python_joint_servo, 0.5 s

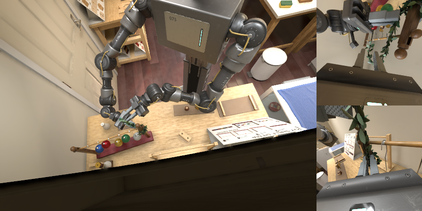R joints 61 25 -104 51 15 64 -111, 600 -84 236, -6 99 -9, 100 5 -2, 7. L joints 32 -3 -61 101 29 -60 12, 584 -118 343, 82 -43 -37, 46 89 -3, 25. Torso joints 921. Base. Camera 655 253 1104, -25 -30 -92, -51 85 -14
right.servo_j([1.058, 0.440, -1.816, 0.890, 0.269, 1.113, -1.930])
right.gripper.move(0.007)
left.servo_j([0.556, -0.045, -1.066, 1.765, 0.512, -1.050, 0.212])
left.gripper.move(0.025)
torso.move(0.921)
base.move(0.000, 0.000, 0.000)

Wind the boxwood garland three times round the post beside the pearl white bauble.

right.servo_j([1.059, 0.440, -1.817, 0.892, 0.269, 1.111, -1.930])
right.gripper.move(0.004)
left.servo_j([0.566, -0.127, -0.937, 1.602, 0.334, -0.971, 0.311])
